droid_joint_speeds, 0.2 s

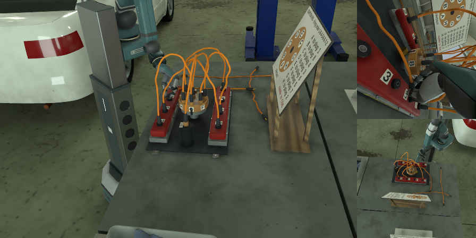R joints 98 31 141 -43 -46, -16 -444 958, -48 -29 -83, 46 -89 4, 4, tips 19 33 124, 19 59 126, 7 45 62. Torso joints 724. Base. Camera -732 -1519 1660, 48 68 -55, 79 -61 -7

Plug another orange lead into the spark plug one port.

[0.08, -0.49, -0.15, 1.11, 1.00, 1.00, -0.004, 0.011, -0.007, 0.000, -0.013, -0.012, 0.000, 0.000, 0.000, 0.000, 0.000, 0.000, 0.00]
